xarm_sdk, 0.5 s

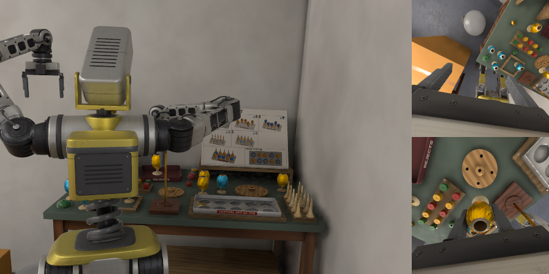R 373 -202 153, 0 0 -100, -80 -60 0, 47. L 430 223 423, 0 0 -100, -2 -100 0, 110. Base. Camera -972 -19 547, 94 -27 -20, -27 -96 4
right.set_servo_cartesian([372.9, -202.0, 153.3, -179.8, -0.1, -53.3])
right.set_gripper_position(361)
left.set_servo_cartesian([430.2, 222.8, 422.9, 179.8, 0.0, -0.9])
left.set_gripper_position(850)
base.move(0.0, 0.0, 0.0)

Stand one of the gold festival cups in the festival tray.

right.set_servo_cartesian([320.5, -318.4, 153.1, -180.0, -0.4, -55.7])
right.set_gripper_position(325)
left.set_servo_cartesian([429.9, 222.7, 423.2, 179.9, -0.1, -0.9])
